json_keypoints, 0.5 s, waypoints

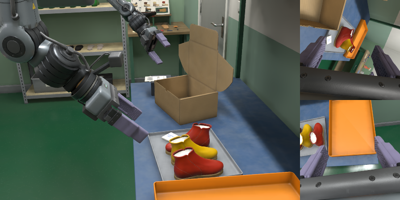R 167 -546 327, 72 1 -70, 2 -100 0, 94. L 351 196 278, 42 -73 -53, 26 -46 85, 94. Base. Camera 120 -1180 653, 11 91 -39, 99 -14 -4
{"right": {"points": [80.7, -547.8, 410.6, 166.0, -489.5, 327.1, 167.8, -603.5, 327.1]}, "left": {"points": [300.0, 283.7, 341.5, 366.1, 169.4, 326.1, 335.9, 221.9, 229.5]}, "base": [0.0, 0.0, 0.000]}

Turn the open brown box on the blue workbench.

{"right": {"points": [80.1, -547.3, 410.5, 165.9, -489.1, 327.3, 167.2, -603.1, 327.1]}, "left": {"points": [299.1, 283.5, 341.7, 365.5, 169.5, 326.1, 334.9, 221.8, 229.6]}, "base": [-6.5, 148.9, 0.052]}
